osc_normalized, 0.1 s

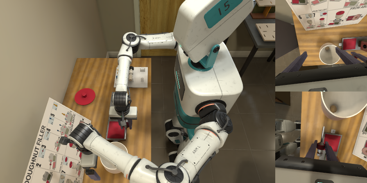R 404 86 923, -1 0 -100, 100 -7 -1, 34. L 510 299 1037, 0 0 -100, 0 -100 0, 128. Base. Camera 318 564 1864, 2 -60 -80, -100 3 -4

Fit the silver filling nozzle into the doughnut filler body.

[0.112, -0.020, 0.001, 0.000, 0.000, 0.000, 1.00, 0.000, 0.000, 0.000, 0.000, 0.000, 0.000, -1.00, 0.000, 0.000, 0.000]
